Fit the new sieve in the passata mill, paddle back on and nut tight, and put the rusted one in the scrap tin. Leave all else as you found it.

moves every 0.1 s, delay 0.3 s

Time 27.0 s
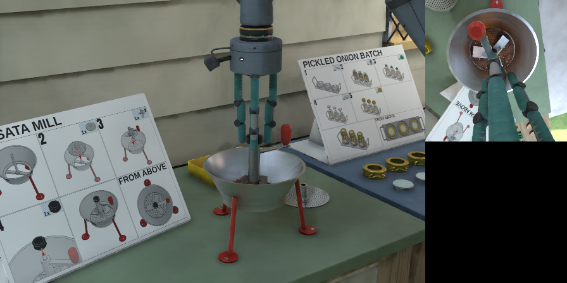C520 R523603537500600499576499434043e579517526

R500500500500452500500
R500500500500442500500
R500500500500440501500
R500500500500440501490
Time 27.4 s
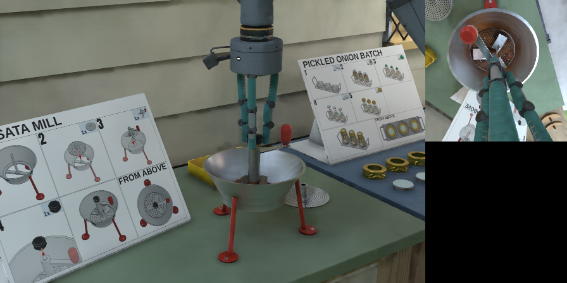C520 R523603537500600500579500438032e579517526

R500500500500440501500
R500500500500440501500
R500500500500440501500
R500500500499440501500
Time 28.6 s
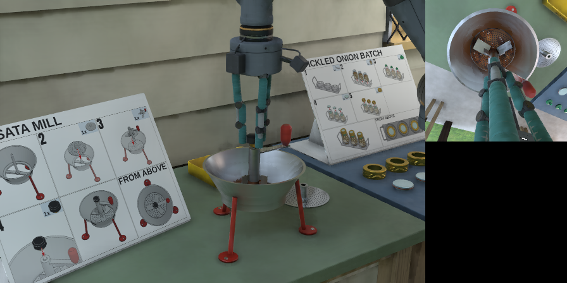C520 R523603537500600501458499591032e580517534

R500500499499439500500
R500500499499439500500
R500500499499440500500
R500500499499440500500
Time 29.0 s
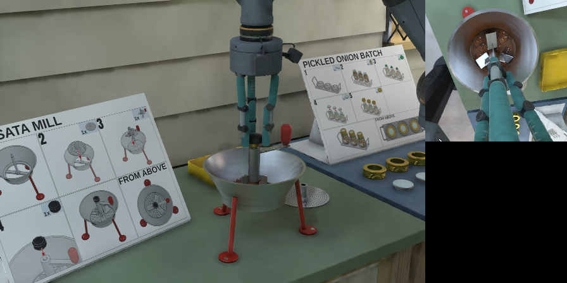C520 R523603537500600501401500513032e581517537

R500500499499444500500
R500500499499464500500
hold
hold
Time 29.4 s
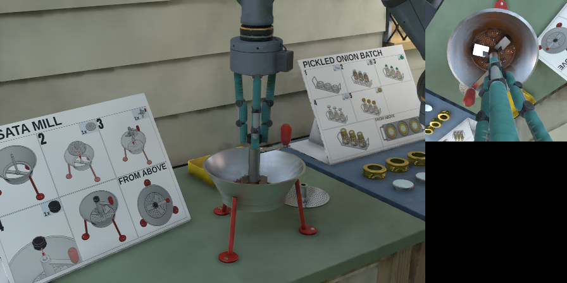C520 R523603537500600500420500440032e581518538

hold
R500500500499501500511
R500500500499505500500
R500500500500524499500
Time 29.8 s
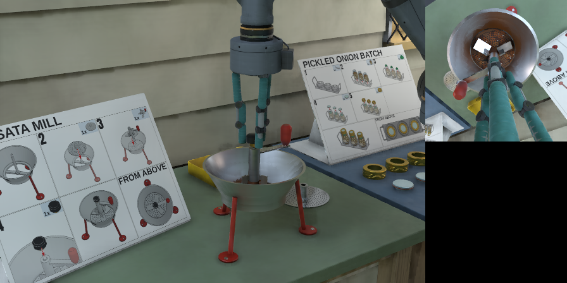C520 R523603537500600500435500424032e581518539

R500500500500544499500
R500500500500554500500
R500500501500556500500
R500500501500556500500e499497493
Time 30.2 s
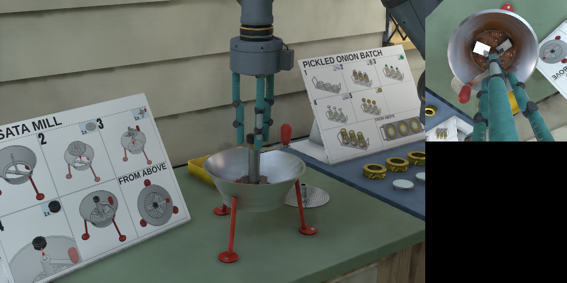C520 R523603537500600500419500442043e581518539

R500500500500556499500
R500500499500555499500
R500500500500556500500
R500500501500555500500
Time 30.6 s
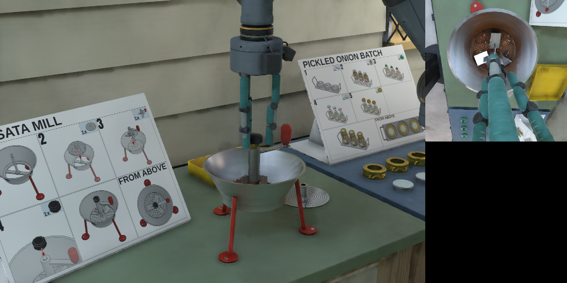C520 R523603537500600500402500521043e580517537

R500500500500556500500
R500500500500556499500
R500500500500556499500
R500500500500556500500
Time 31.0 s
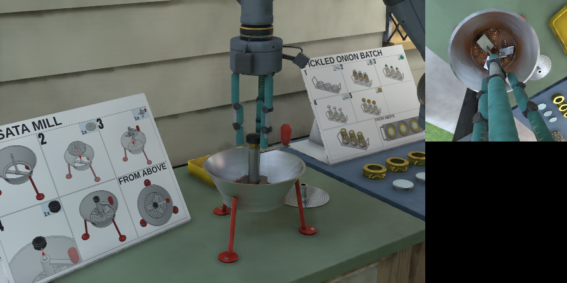C520 R523603537500600499449500586043e580517535

R500500500501555500500
R500500500500555499500
R500500500500556499500
R500500500500555500500
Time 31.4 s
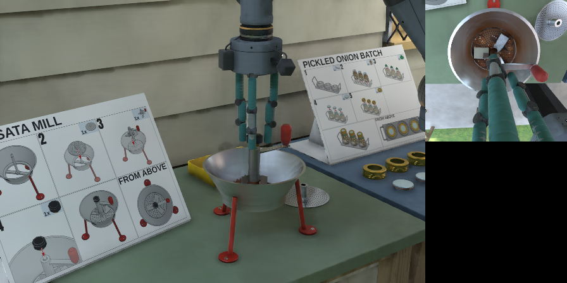C520 R523603537500600499529501596043e580516533

R500500500501555500500
R500500500501556500500e499501489
R500500500500556500500
R500500499500556499500
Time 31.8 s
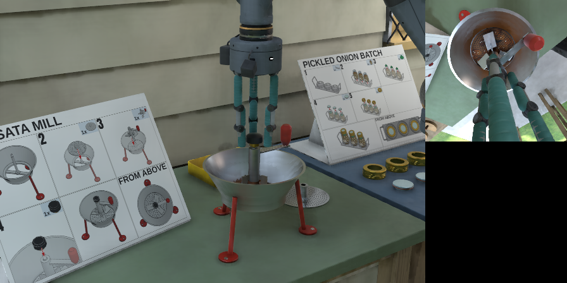C520 R523603537500600499594500534043e580516530

R500500500500551499481
R500500500500533500500
R500500500501507500500
R500499500501477500500
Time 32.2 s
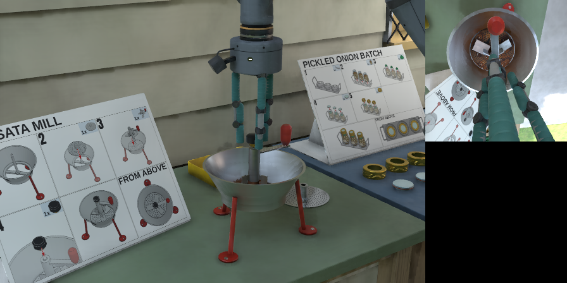C520 R523603537500600499593499463043e579517527

R500499500500455500500
R500499500500445501500
R500499500500444501500
R500499500499444501500
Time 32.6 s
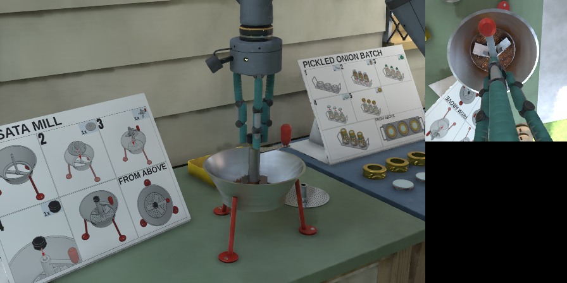C520 R523603537501600500597499477032e579517527

R500499500499444501500
R500499499499444501500
R500499499499444501500
R500499499499445501500
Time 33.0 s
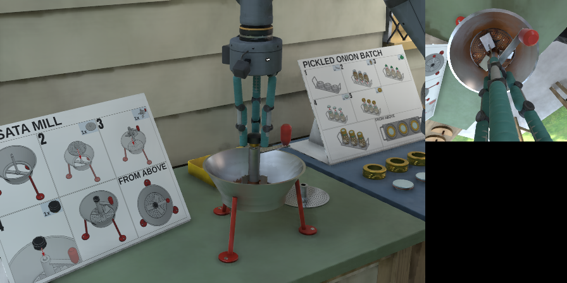C520 R523603537500600500588500547032e579517529

R500499499499444500500
R500499499499444500500
R500499500499443500500
R500499500499444500500
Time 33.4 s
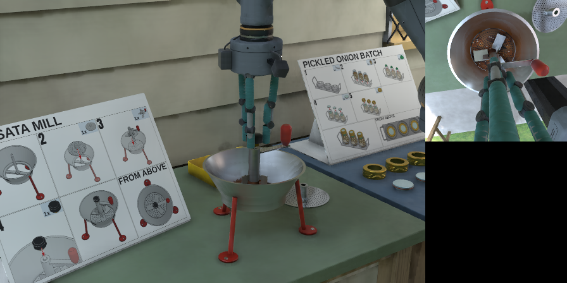C520 R523603537500600501525499597032e580516532

R500499500499444500500
R500499500499445500500
R500499500499444500500e500500503
R500498500499444500500
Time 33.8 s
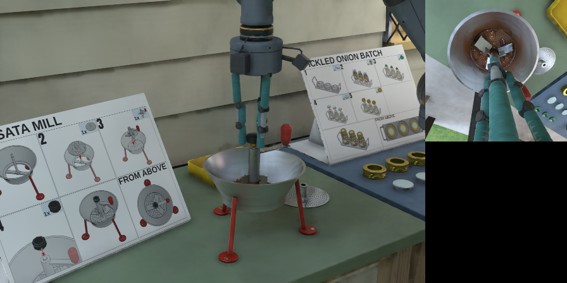C520 R523603537500600500436500577032e580517535

R500498500500444500500
R500497500500444500500
R500497500500444500500
R500497500500444500500
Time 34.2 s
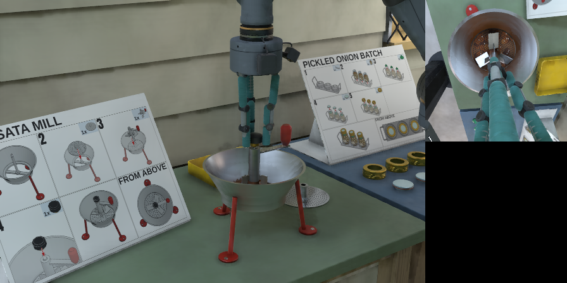C520 R523603537500600500401500515032e580517536

R500497500500448500500
R500500500499468500500
R500500500499488500500
R500500500500498500500
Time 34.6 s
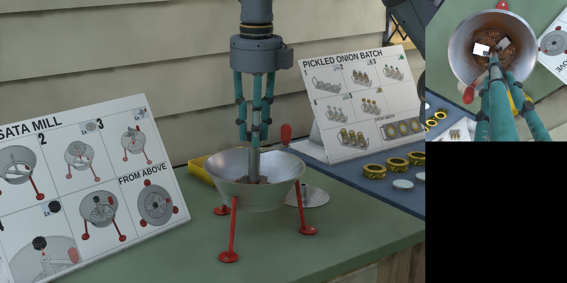C520 R523602537500600500422500437032e581518538

hold
R500499500
R501490500500501500500
R502480502500503500500
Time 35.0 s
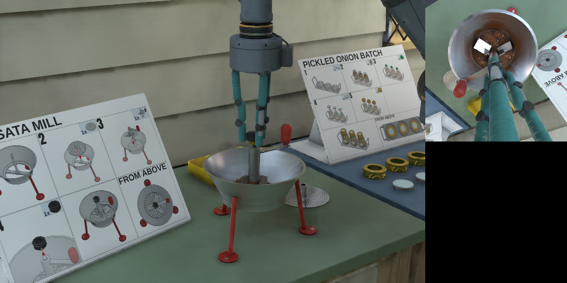C520 R523602537500600500436500423032e581518539

R506475510500506500500
R510477521500509500500
R516490534500510500500
R522505542500509499500
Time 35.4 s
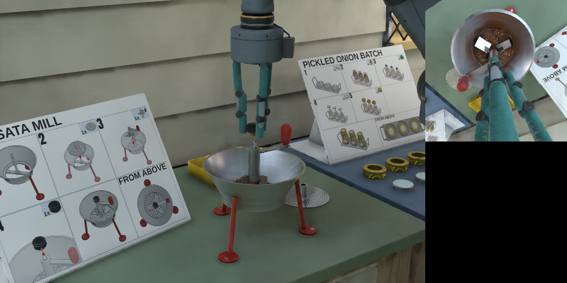C520 R524595539500600500432500426032e583517540

R524516545500510499500
R523521544500511500500
R522524544500511500500
R522526544500512500500
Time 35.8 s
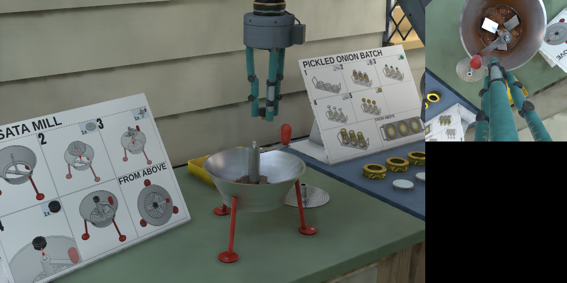C520 R531594553500600500424500435032e588515545

R522527543500512500500
R523527543501512500500
R523526543501511500500
R522526542500511500500
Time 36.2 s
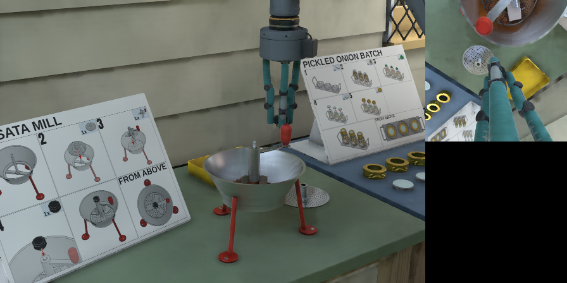C520 R540605571500600499414499450032e594514555

R521528542500512500500
R521530542501512500500
R520531540501511500500
R520533538501511500500
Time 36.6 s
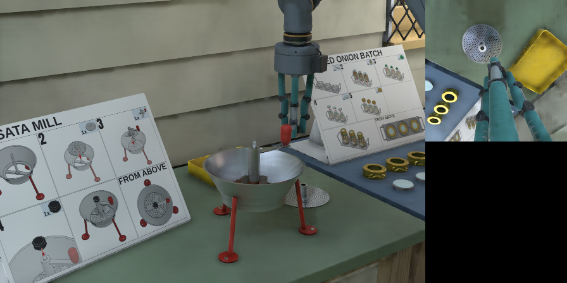C520 R551618592500600499406500467032e596517569

R518537535501512500500
R516541530501511500500
R511540521501510501500
R507536513501508501500
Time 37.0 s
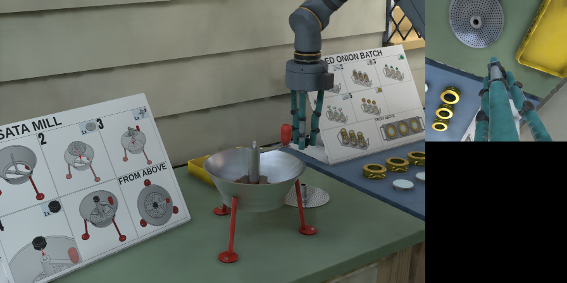C520 R558631607500600499402500482032e596521578

R503528506501505500500
R501519502500503500500
R499509500
hold
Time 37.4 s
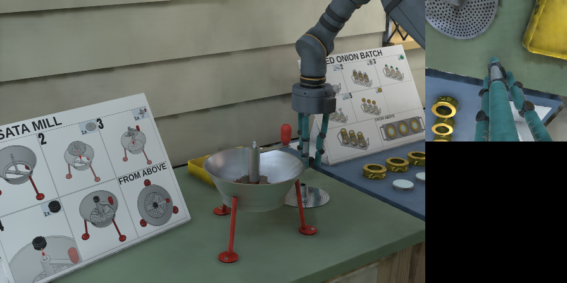C520 R563648615500600499400500495032e593529589

hold
hold
hold
R500502499
R500505500
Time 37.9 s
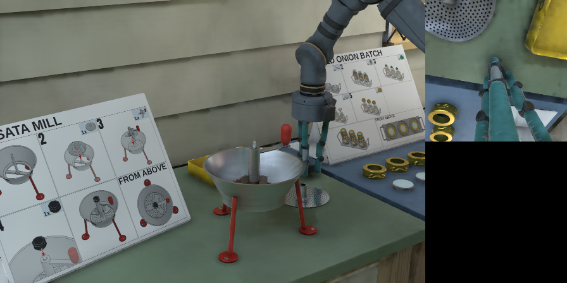C520 R562651615500600499400500497032e591532591

R500506500
R500506500
R500500500
hold
hold
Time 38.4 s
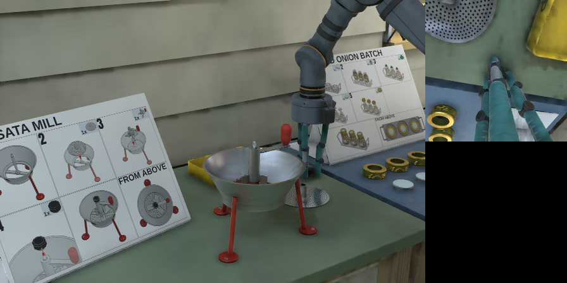C520 R562653615500600499400500497032e591533591

hold
hold
hold
R500500500500500500511
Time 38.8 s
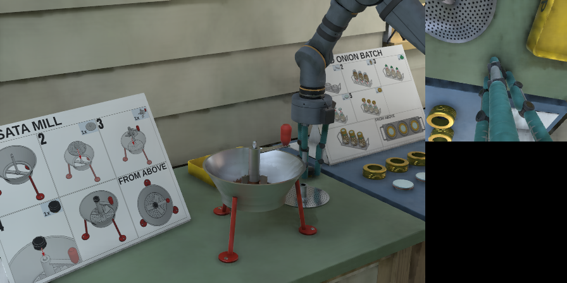C520 R562653615500600499400500497032e591533591

hold
hold
hold
hold
hold
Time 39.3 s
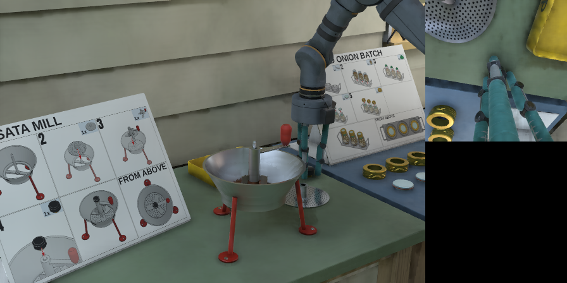C520 R562653615500600499400500497040e591533591

R501489500500500500504
R500479499
R498475496500501500497
R494476490500502500500
R489474480500504500500
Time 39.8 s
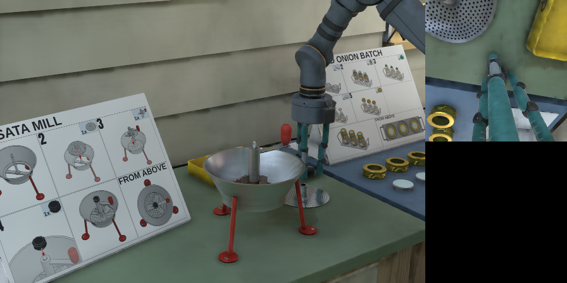C520 R562651615500600499400500497045e591532591

R484470470500505499500
R481467463500506499500
R480467461500507499500
R480467460499507500500
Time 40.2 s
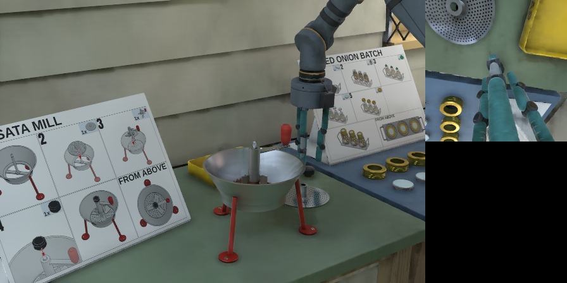C520 R560640611499600500400499500042e594525584

R480468461499507500500
R479468460499507499500
R478468459500507499500
R478468459500506500500
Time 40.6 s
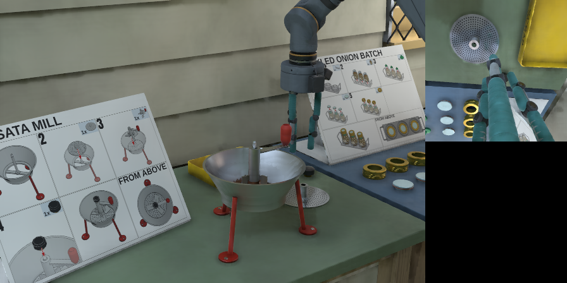C520 R552626594499600500401499510042e594518570

R480468460499506500500
R480468461499507500500
R479468460499507499500
R478469458500507499500
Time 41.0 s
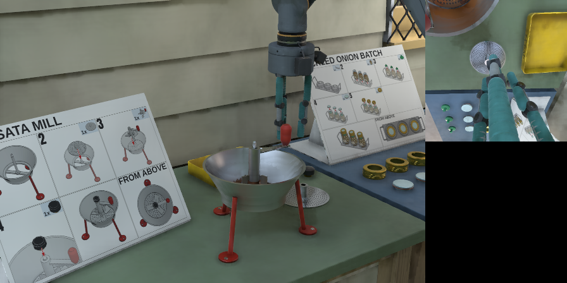C520 R543612577500600501402499520042e594514558

R477471458500507500500
R477475457500507500500
R477483457499506500500
R479499461499506500500
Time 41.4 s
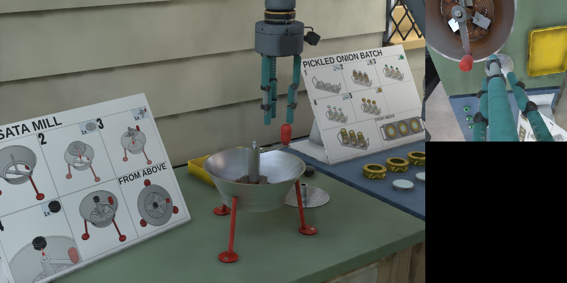C520 R534596558500600500405500532042e590514546

R484516470500505500500
R490529481500504500500
R495536492499504500494
R498536498
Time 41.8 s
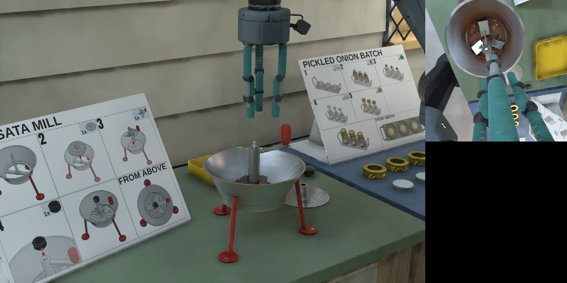C520 R526591542500600500408500540042e584515540

R499532501
R500526501
R500519500
R500510500
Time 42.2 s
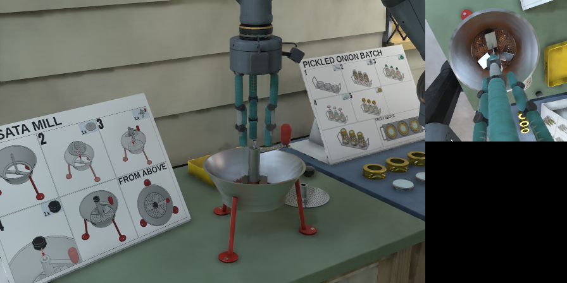C520 R523606537501600500410501544036e579518537

hold
hold
R500500501500500500479
hold
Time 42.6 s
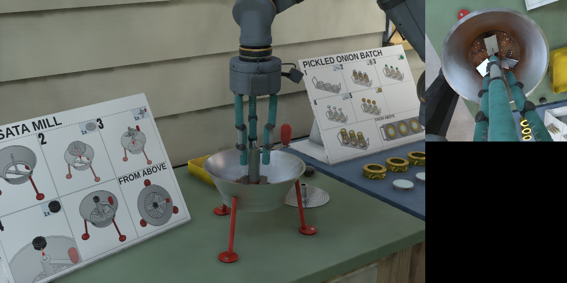C520 R523613537500600500410500544036e578519538

R500500500
hold
hold
hold
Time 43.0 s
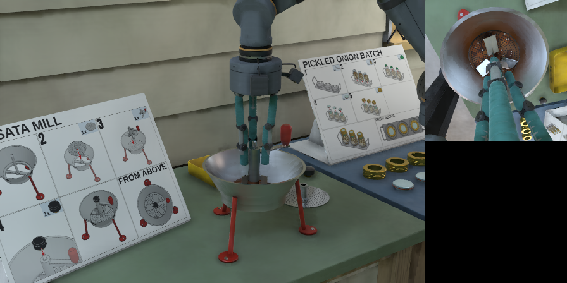C520 R523613537500600499410500544029e578519538

R500500500500500500492
hold
hold
hold
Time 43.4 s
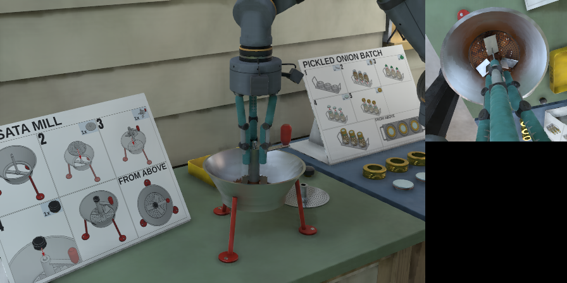C520 R523613537500600499410500544022e578519538

hold
R500489500
R500476500
R501466500
R501461500
R500459500
R500458500
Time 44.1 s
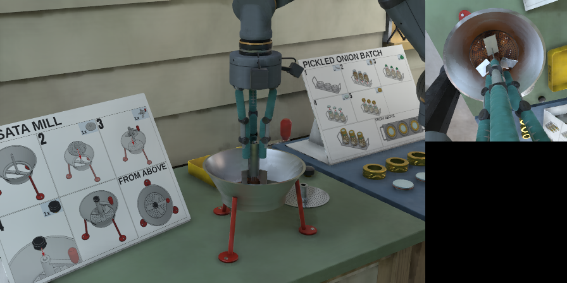C520 R523608537500600499410500544022e579518538

R500461500501500500500
R498465498502502500500
R492475491504507502500
R483487483507512505500
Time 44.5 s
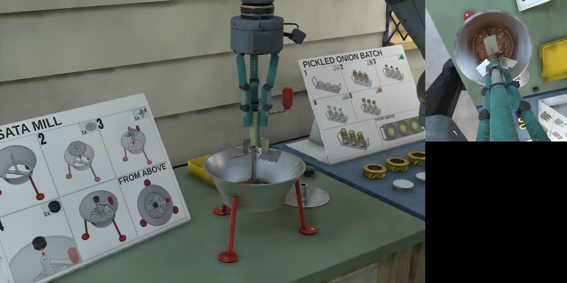C520 R523591537500600499410500545022e582516537

R474498472510518508500
R467506464512523510500
R464511460512524513500
R463515460511524515500
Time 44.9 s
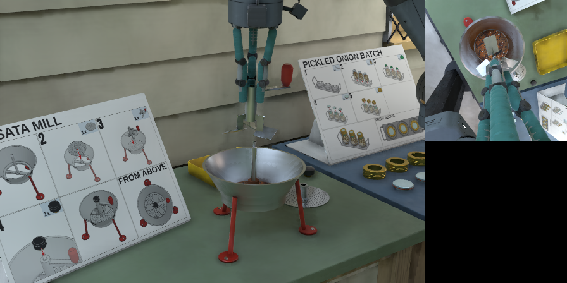C520 R518580532495600507417492556022e579517529

R465519463510524517500
R467525466510524518500
R470533470509523520500
R474540474508522521500
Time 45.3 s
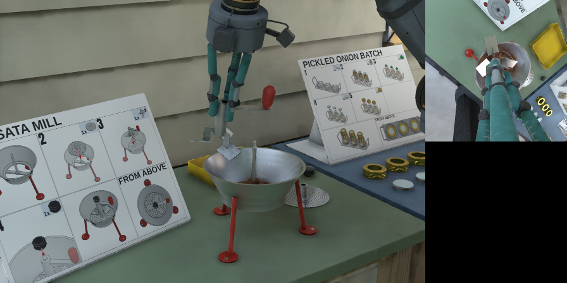C520 R505584518484595525441470575022e573521515

R480546480507520522500
R485550485506519523500
R490552491505519524500
R494553496504518524500e488536472
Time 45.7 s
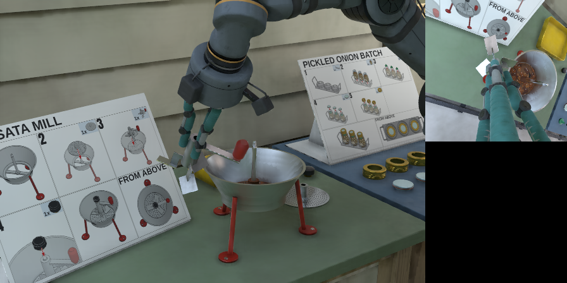C520 R492598505471584545482449584022e566531497

R497551499504515523500
R499545500503512521500
R500535501502509517500
R500523502501506511500
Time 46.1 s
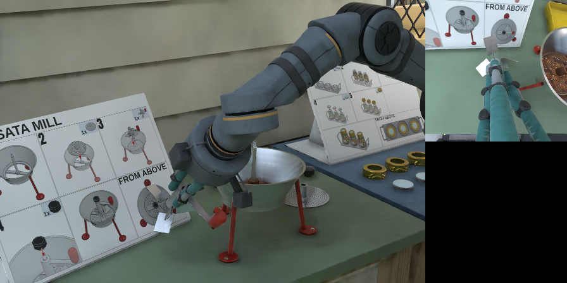C520 R487620500460568562525443579022e561545485

R501512501500503506500
hold
R500500500500500500500
hold
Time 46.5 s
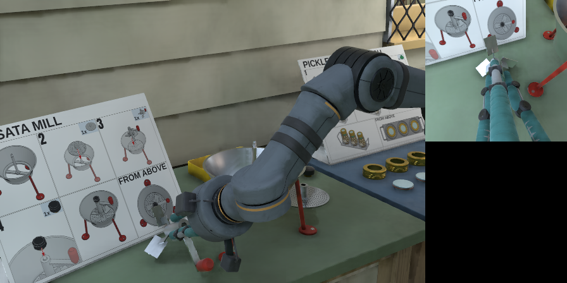C520 R487635500454555570549450571022e559560477

hold
hold
R501501500
R501503500
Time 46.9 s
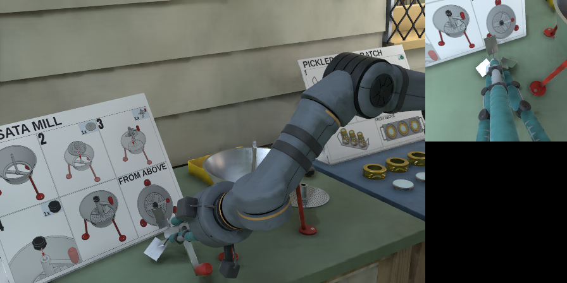C520 R487636500454554570551451571022e558561477

R500505500
R500505500
R500505500
R500505500
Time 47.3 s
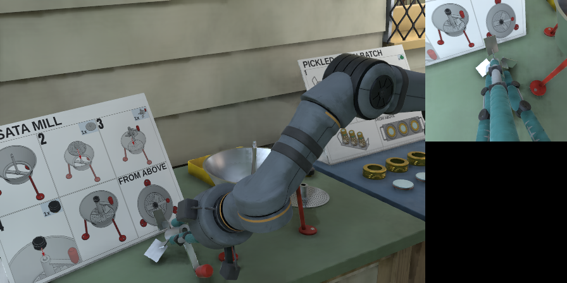C520 R487637500454554570551451571022e558562477

R500504500
R500499500
hold
hold
